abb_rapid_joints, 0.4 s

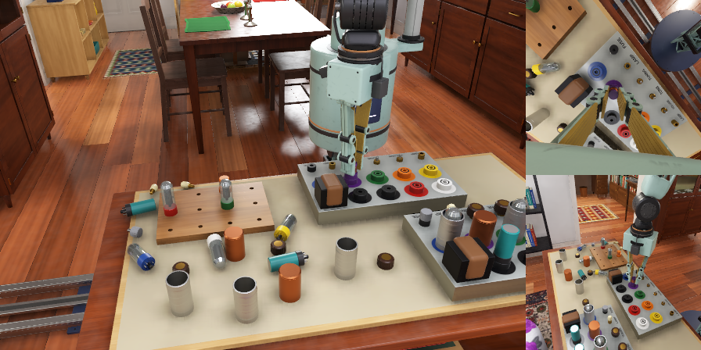R joints 19 36 127 1 17 -60, 597 -197 106, 0 0 -100, -65 76 0, 22. Torso joints 154. Base. Camera 1453 -517 617, -85 11 -52, 15 99 -3
MoveAbsJ [19.3,36.2,126.8,0.6,17.0,-60.0], vmax, fine, tool0;
g_MoveTo 22.1;
Set_torso [154.2];
Set_base [0.0,0.0,0.0];

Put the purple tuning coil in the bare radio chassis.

MoveAbsJ [19.3,37.6,126.9,0.7,15.6,-60.1], vmax, fine, tool0;
g_MoveTo 12.8;
Set_torso [153.2];
